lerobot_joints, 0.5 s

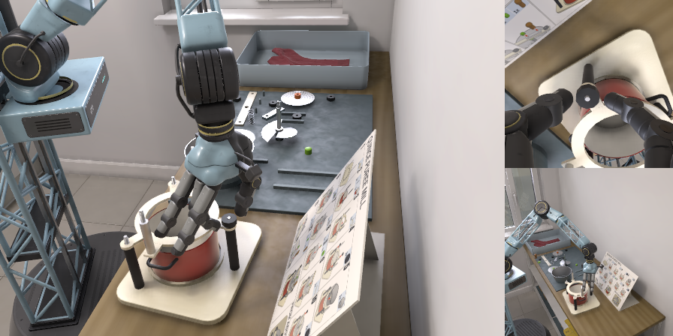R joints 9 48 -57 103 48 57 62, 491 -496 158, 0 0 -100, -85 -52 0, 37, tips 0 -31 176, 30 123 159, 0 29 178, -30 123 159. Torso joints 485. Base. Camera 494 -1170 711, 6 83 -56, 99 -12 -7
{"j1.pos": 9.4, "j2.pos": 47.5, "j3.pos": -56.8, "j4.pos": 103.5, "j5.pos": 47.8, "j6.pos": 56.7, "j7.pos": 62.2, "grip.pos": 24, "thumb_x.pos": 0.0, "thumb_y.pos": -31.5, "thumb_z.pos": 176.0, "index_x.pos": 30.3, "index_y.pos": 122.8, "index_z.pos": 158.8, "middle_x.pos": 0.0, "middle_y.pos": 28.9, "middle_z.pos": 177.8, "ring_x.pos": -30.3, "ring_y.pos": 122.6, "ring_z.pos": 158.9, "t1.pos": 484.8, "forward.pos": 0.0, "left.pos": 0.0, "turn_left.pos": 0.0}

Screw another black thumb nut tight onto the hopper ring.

{"j1.pos": 6.1, "j2.pos": 43.4, "j3.pos": -59.9, "j4.pos": 102.5, "j5.pos": 43.3, "j6.pos": 60.3, "j7.pos": 64.5, "grip.pos": 27, "thumb_x.pos": 0.0, "thumb_y.pos": -33.5, "thumb_z.pos": 176.0, "index_x.pos": 30.3, "index_y.pos": 124.7, "index_z.pos": 156.7, "middle_x.pos": 0.0, "middle_y.pos": 31.9, "middle_z.pos": 177.8, "ring_x.pos": -30.3, "ring_y.pos": 125.7, "ring_z.pos": 156.6, "t1.pos": 484.9, "forward.pos": -0.1, "left.pos": 0.0, "turn_left.pos": 0.0}
